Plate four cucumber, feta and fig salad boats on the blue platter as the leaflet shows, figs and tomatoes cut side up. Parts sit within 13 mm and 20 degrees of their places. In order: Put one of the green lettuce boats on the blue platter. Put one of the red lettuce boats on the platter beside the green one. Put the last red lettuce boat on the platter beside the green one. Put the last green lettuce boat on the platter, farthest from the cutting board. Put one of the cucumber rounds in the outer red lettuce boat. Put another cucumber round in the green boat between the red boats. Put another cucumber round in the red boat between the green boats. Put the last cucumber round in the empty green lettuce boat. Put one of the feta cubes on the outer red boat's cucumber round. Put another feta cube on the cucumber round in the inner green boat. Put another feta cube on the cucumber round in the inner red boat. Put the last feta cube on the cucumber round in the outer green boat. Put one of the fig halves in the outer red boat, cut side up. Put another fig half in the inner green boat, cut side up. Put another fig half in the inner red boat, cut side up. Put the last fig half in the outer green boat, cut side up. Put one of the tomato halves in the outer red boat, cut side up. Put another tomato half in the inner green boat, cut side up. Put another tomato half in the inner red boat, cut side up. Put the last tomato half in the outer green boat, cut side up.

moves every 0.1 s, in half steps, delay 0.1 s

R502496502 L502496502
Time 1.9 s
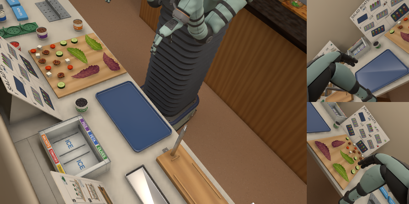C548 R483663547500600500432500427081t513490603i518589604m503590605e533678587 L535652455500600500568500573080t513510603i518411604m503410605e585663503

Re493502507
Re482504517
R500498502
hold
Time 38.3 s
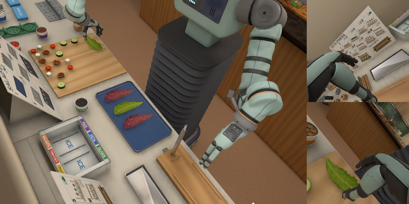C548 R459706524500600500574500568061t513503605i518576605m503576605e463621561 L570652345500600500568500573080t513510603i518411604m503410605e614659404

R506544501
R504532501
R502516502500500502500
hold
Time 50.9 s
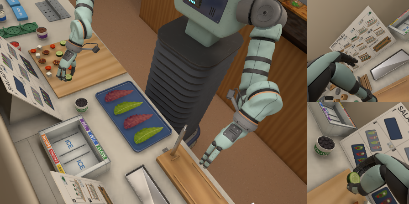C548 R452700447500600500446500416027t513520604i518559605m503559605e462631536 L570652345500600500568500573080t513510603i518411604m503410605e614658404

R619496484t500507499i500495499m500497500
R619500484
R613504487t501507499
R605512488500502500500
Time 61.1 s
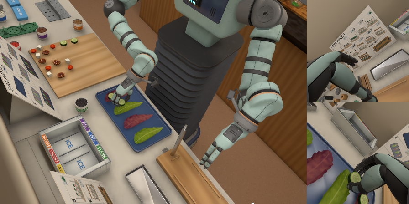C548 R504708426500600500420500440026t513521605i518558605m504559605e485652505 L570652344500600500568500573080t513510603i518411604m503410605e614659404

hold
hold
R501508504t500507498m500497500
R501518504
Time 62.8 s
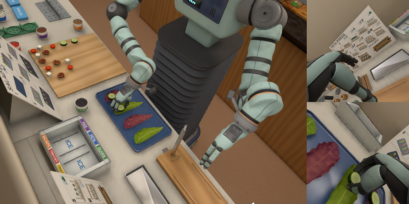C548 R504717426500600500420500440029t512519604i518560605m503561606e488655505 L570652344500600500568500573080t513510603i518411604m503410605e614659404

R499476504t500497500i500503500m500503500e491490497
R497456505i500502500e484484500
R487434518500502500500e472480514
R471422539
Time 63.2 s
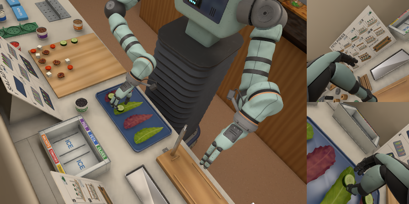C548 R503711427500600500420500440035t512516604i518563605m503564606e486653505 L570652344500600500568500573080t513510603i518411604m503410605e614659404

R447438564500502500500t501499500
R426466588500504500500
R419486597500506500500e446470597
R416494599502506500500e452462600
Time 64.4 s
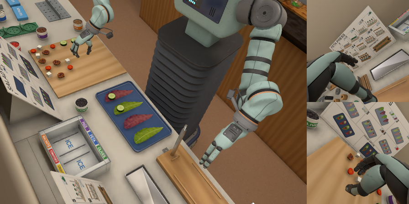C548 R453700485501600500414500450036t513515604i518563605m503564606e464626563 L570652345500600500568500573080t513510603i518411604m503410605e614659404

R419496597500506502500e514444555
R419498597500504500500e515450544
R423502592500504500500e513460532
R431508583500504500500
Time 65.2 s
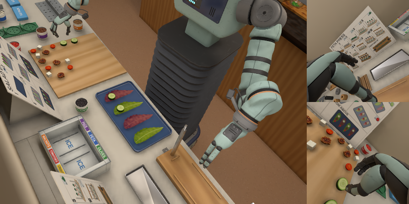C548 R424705518500600500411500454036t513515604i518563605m503564606e469612579 L570651345500600500568500573080t513510603i518411604m503410605e614659404

hold
hold
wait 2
R504496499
R504496497
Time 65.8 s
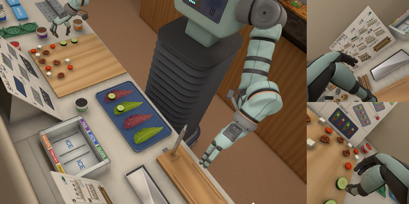C548 R424705518500600500411500455036t513515604i518563605m503564606e469612579 L570652345500600500568500573080t513510603i518411604m503410605e614659404

hold
hold
hold
R504508501500504500500t500496500i499504500m500503499
R506522501500510500500
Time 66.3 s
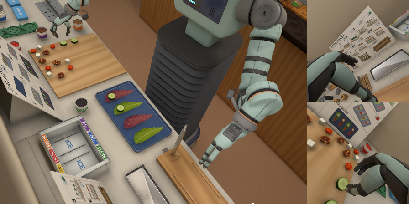C548 R425705518500600500411500455036t513515604i518563605m503564606e469613579 L570652345500600500568500573080t513510603i518411604m503410605e614659404

R506534499500514500500
R506542499500514500500m500501500
R504536501500508500500
R502526502
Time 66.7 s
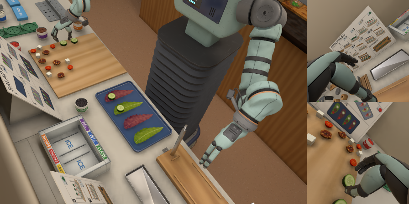C548 R425713518500600500407500463042t513512604i517567605m503567605e469619577 L570652345500600500568500573080t513510603i518411604m503410605e614659404

R502512502
hold
hold
hold
hold
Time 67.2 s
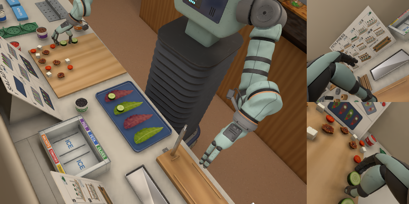C548 R426717518500600500407500464043t513512604i517567605m503567605e469623576 L570652345500600500568500573080t513510603i518411604m503410605e614659404

Rt500506500i500495500m500495500
Rt500512500i500489500m500489500
Rt500512500i500488500m500488500
Rt500503500i500498500m500499500
Rt500506498i500498499m500500499
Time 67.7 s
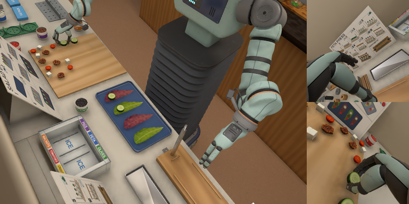C548 R425717518500600500407500464027t513519605i517558606m503559606e469623576 L570652345500600500568500573080t513510603i518411604m503410605e614659404

hold
R502486500t500508498i500495499m500496499
R502466500t500506499
R511444490
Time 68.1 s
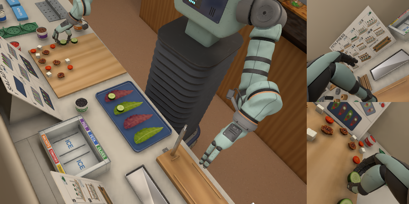C548 R425714518500600500407500464026t513520604i518559605m503559605e469620577 L570652345500600500568500573080t513510603i518411604m503410605e614659404

R528424472500498500500
R548428444500496500500e491464491
R569456417500494500500
R583480403500494500500
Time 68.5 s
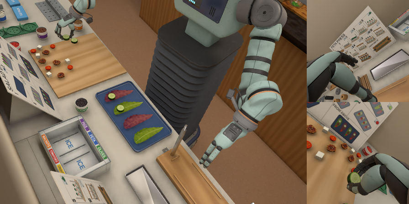C548 R435700506500600500408500461026t513520604i518558605m503559605e468615576 L570651345500600500568500573080t513510603i518411604m503410605e614658404

R584492401500494500500
R584496399500492500500
R586498398500492500500e487560425
R586498400500492500500
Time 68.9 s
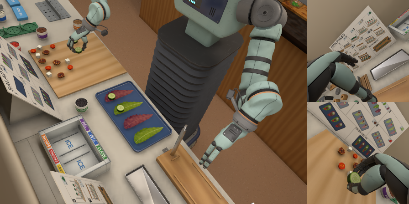C548 R454700483500600500410500457026t513520604i518558605m503559605e465628562 L570652345500600500568500573080t513510603i518411604m503410605e614658404

R586496400500492500500t501507499m500498500
R586496400500492500500
R586498400500490500500e515554397
R586498400500490500500e522544392
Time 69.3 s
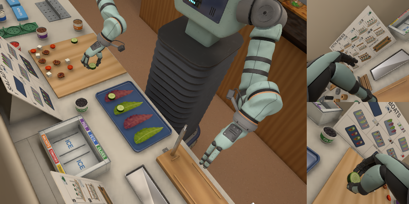C548 R471700463500600500412500452026t513520604i518558605m503559605e466638547 L570652345500600500568500573080t513510603i518411604m503410605e614658404

R586496400498492500500e533540392
R586496400498492498500e542534391
R585496403500492498500e549526392
R585496403500492500500e557516392
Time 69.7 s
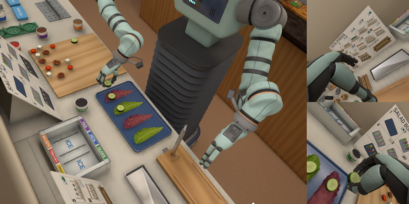C548 R492700438500600501416501446026t513520604i518558605m503559605e476649516 L570652344500600500568500573080t513510603i518411604m503410605e614659404

R585498403498492500500e565508395
R583502405498494500500e570500403
R578508410498494500500e576496410
R560520430e565496432
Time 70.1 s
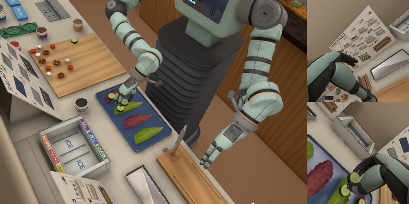C548 R509701419500600501419501442026t513520604i518558605m503559605e487650499 L570652344500600500568500573080t513510603i518411604m503410605e614658404

R535534461496498499500
R512532484496498499500
hold
hold
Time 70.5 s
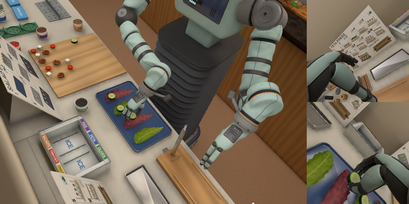C548 R516707410500600500420500440026t513520604i518558605m503559605e498650489 L570652344500600500568500573080t513510603i518411604m503410605e614659404

hold
hold
hold
hold
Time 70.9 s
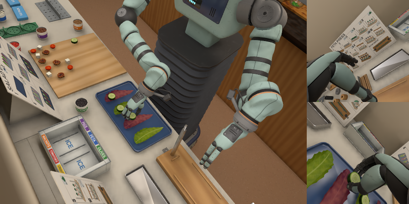C548 R516707410500600500420500440026t513520604i518558605m503559605e498650489 L570652344500600500568500573080t513510603i518411604m503410605e614659404

R497498507
hold
R499498504
hold
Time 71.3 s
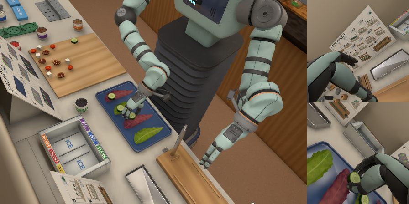C548 R515708411500600500420500440026t513520604i518558605m503559605e498650490 L570652344500600500568500573080t513510603i518411604m503410605e614659404

hold
R502506502
R502518502500500502500
R500528502
R500532502500500500500
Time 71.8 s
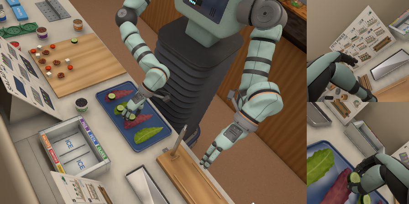C548 R515711410499600500420500440026t513520604i518558605m503559605e500651489 L570652344500600500568500573080t513510603i518411604m503410605e614659404

R501528504
R501520504t501507499m501497499
R500510502
hold
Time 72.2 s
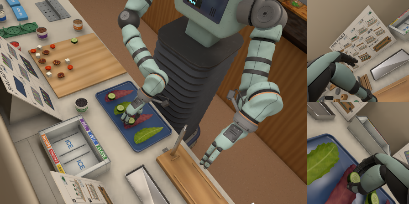C548 R516717410500600500420500440026t513520604i518558605m503559605e502652489 L570652344500600500568500573080t513510603i518411604m503410605e614659404

hold
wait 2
Rt501505499i500497499m500498499
R501498504t500502500i500499500m500499500
Rt500499500i500501500m500501500
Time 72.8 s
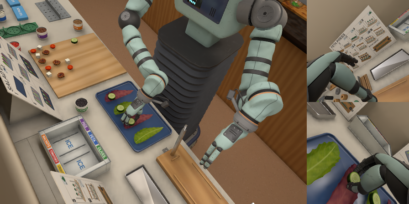C548 R516717410500600500420500440026t514520605i518559605m504559605e502653489 L570652344500600500568500573080t513510603i518411604m503410605e614659404

Rt500499500i500501500m500502500
Rt500498500i500502500m500502500
R500494502t500498500i500503500m500503500
R500476502t500497500i500503500m500503500
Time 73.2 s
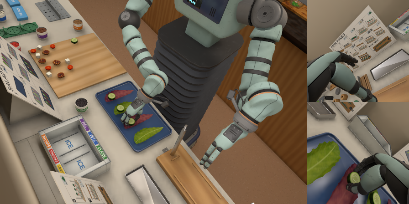C548 R516717410500600500420500440031t513518605i518561605m504561605e502653489 L570652344500600500568500573080t513510603i518411604m503410605e614659404

R497454507t500497500e480486501
R485432522e458482516
R472420545e442488535
R452440574e428496563
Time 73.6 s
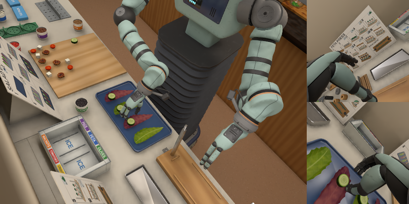C548 R512704415500600500420500440036t513515605i518563605m504564605e493650493 L570652344500600500569500573080t513510603i518411604m503410605e614659404

R434468599e422500588
R427486610t499500500e426496602
R426496612e433488607
R426498612502500500500e440480612
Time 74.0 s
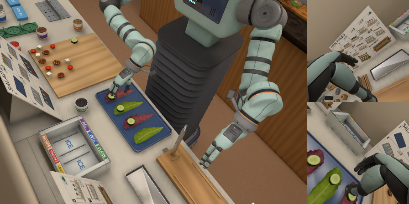C548 R497700438500600499420499440036t513515605i518563605m504564605e476649515 L570652345500600500569500573080t513510603i518411604m503410605e614659404

R427500610e448470615
R427500610e458460615
R426500612e467450616
R426500612e475442615
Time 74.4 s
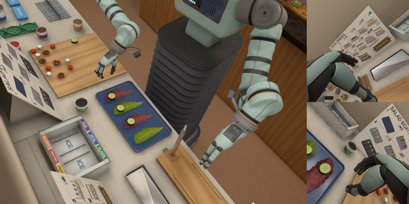C548 R482700458500600499420500440036t512515605i518563605m504564605e468643535 L570652344500600500569500573080t513510603i518411604m503410605e614658404

R428498612e486436611
R427498610e495428606
R427498608e506426596
R427498610e513422587
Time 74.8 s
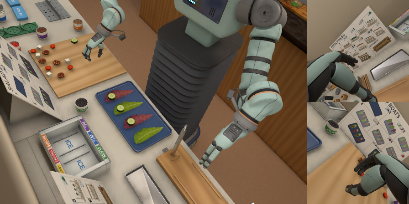C548 R464700486500600500420500440036t512515605i518563605m504564605e465625566 L570652345500600500569500573080t513510603i518411604m503410605e614659404

R429496610e519422574
R429496608e524426565
R429498608e523430549
R432502603e520446538
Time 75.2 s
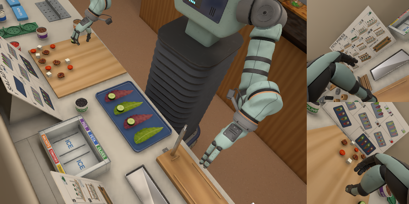C548 R449700507500600500420500440036t512515605i518563605m504564605e469611578 L570651345500600500569500573080t513510603i518411604m503410605e614658404

R437506594500500500500
R457520567
R478526540
R490518518
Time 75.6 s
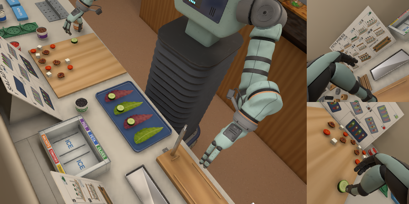C548 R437704525500600500420500440036t512515605i518563605m504564605e473604585 L570651345500600500568500573080t513510603i518411604m503410605e614658404

hold
hold
hold
hold
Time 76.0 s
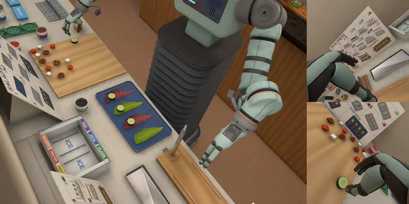C548 R437705526500600500420500440036t512515605i518563605m504564605e473605585 L570652345500600500568500573080t513510603i518411604m503410605e614658404

hold
R504496497
hold
hold
hold
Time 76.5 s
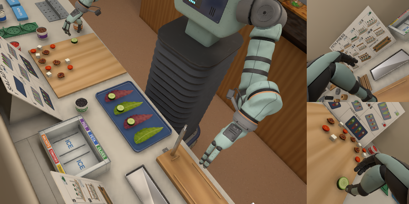C548 R437705525500600500420500440036t512515605i518563605m504564605e473605585 L570652345500600500568500573080t513510603i518411604m503410605e614658404

R502508502t500497500i500504500m499504500
R504522501
R502534500m500503500
R502542500
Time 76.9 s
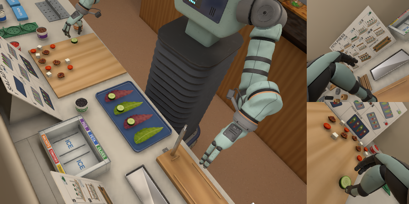C548 R437710525500600500420500440042t512512605i518567605m503567605e472610584 L570652345500600500568500573080t513510603i518411604m503410605e614658404

R502536500
R502526502
R502512502
hold
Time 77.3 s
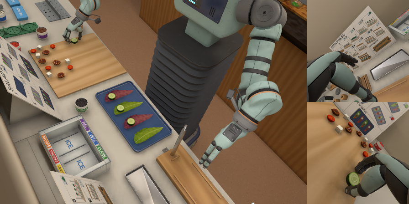C548 R437717525500600500420500440043t512512605i518567605m504567605e472615583 L570652345500600500568500573080t513510603i518411604m503410605e614658404

hold
Rt500504500i500497500m500497500
Rt500510500i500492500m500491500
Rt500512500i500488500m500488500
Rt501504500i500498500m500499500
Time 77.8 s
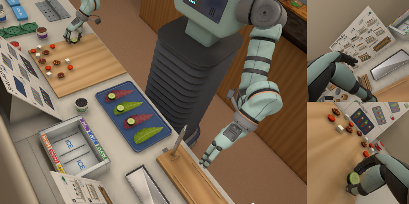C548 R437717525500600500420500440028t512519605i518560605m504560606e472616583 L570652345500600500568500573080t513510603i518411604m503410605e614658404

Rt501506498i500497499m500499499
Rt501507498
R502494500t500508498i500494499m500496499
R502478500t500506499
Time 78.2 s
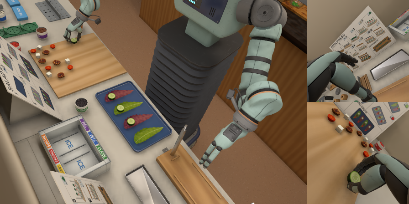C548 R437716525500600500420500440026t513521604i518560605m504560605e472616583 L570652345500600500568500573080t513510603i518411604m503410605e614659404

R504456497
R514434484500498500500
R529424463500496500500
R549440434500494500500
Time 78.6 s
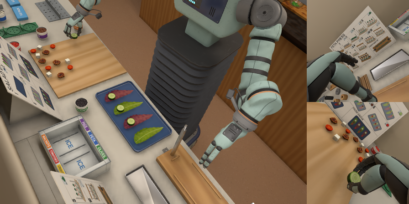C548 R440704521500600500421500439026t512521604i518559605m504559605e472606584 L570651345500600500568500573080t513510603i518411604m503410605e614658404

R564464412500494500500
R570484401500494500500e476540461
R572494396500492498500e472552448
R572496396498492498500e475562441
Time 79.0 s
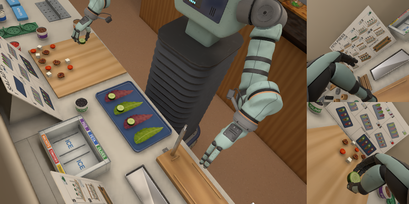C548 R453700503500600500424500436026t512521604i518559605m504559605e469610579 L570652345500600500568500573080t513510603i518411604m503410605e614658404

R574498398498492500500e480570432
R574498398500492500500e484574421
R572496398500492500500e489568413
R572496398498490500500e496564406
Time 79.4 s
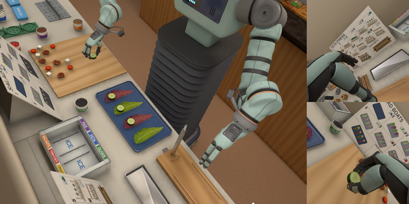C548 R471700477500600500428500430026t512521604i518559605m504559605e464629559 L570652345500600500568500573080t513510603i518411604m503410605e614658404

R574496398498490500500e503560398
R572498400500492500500e512556393
R572496400500492500500e520548392
R572496400498490500500e528538391
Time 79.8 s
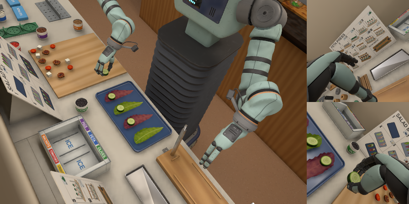C548 R487700454500600500433500426026t512521604i518559605m504559605e467641536 L570652344500600500568500573080t513510603i518411604m503410605e614658404

R572496400498490500500e534532392
R572496398498492500500e543524393
R570496401498492500500e551516395
R570496401498492500500e558508398
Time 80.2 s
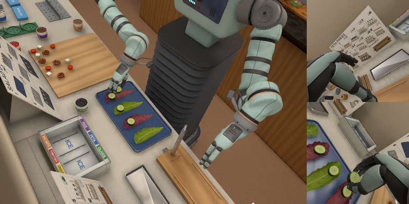C548 R503700431500600500438500421026t512521604i518559605m504559605e476646512 L570652344500600500568500573080t513510603i518411604m503410605e614658404

R572496400498492500500e564502402
R570496401498492500500e571496405
R568500403498494500500e578490410
R565508407498494498500e583488419
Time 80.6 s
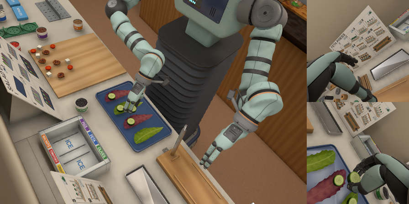C548 R519700408499600501443501418026t512521604i518559605m504559605e493645490 L570652344500600500568500573080t513510603i518411604m503410605e614659404

R559514419498494498500e585486433
R537526448e566492456
R515534478496498501500e539496478
R501522494e517498491
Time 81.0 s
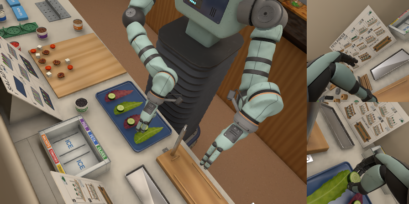C548 R528706395500600501445501416026t512521604i518559605m504559605e507643479 L570652344500600500568500573080t513510603i518411604m503410605e614659404

hold
hold
hold
hold
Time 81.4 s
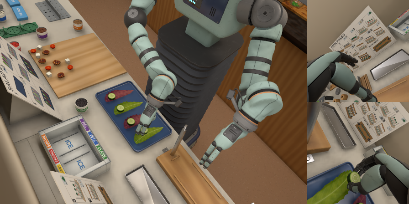C548 R528707395500600500445500416026t512521604i518559605m504559605e507643479 L570652344500600500568500573080t513510603i518411604m503410605e614658404

hold
R499498504
hold
hold
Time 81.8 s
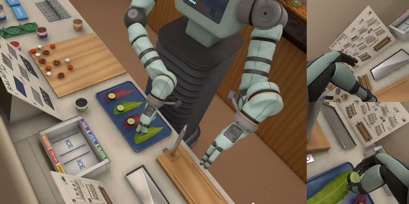C548 R528707395500600500445500416026t512521604i518559605m504559605e507643479 L570652344500600500568500573080t513510603i518411604m503410605e614658404

R499496504
hold
hold
R501506504
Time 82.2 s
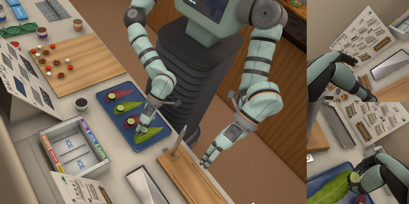C548 R528707395500600500445500416026t512521604i518559605m504559605e507643479 L570652344500600500568500573080t513510603i518411604m503410605e614658404

R501518504e509496493
R498528502e513494490
R496532503e517502493
R499528504
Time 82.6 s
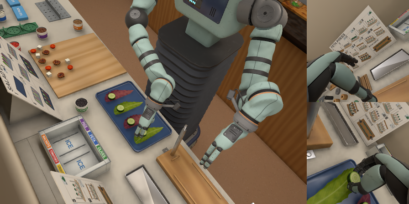C548 R527714395500600500445500416026t512521604i518559605m504559605e510643478 L570652344500600500568500573080t513510603i518411604m503410605e614659404

R501518504
R501508504
hold
hold
